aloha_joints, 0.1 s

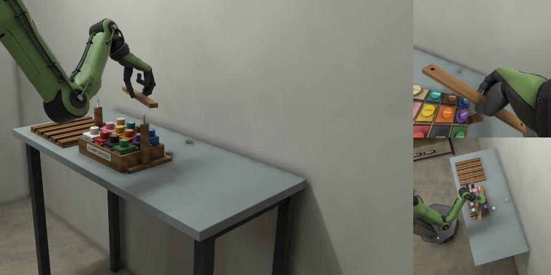R joints 11 25 122 -104 40, 477 -317 236, 0 -2 -100, 78 -63 1, 22, tips 15 28 124, 24 64 125, 6 65 125, -10 43 56. Torso joints 885. Base. Camera -691 -1098 557, 86 40 -32, 43 -90 4
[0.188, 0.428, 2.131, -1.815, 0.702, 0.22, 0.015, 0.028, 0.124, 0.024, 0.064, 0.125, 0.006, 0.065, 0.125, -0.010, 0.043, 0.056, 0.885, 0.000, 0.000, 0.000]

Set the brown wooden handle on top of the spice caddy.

[0.208, 0.327, 2.175, -1.820, 0.535, 0.07, 0.017, 0.040, 0.121, 0.022, 0.058, 0.123, 0.006, 0.059, 0.123, -0.010, 0.043, 0.056, 0.885, 0.000, 0.000, 0.000]
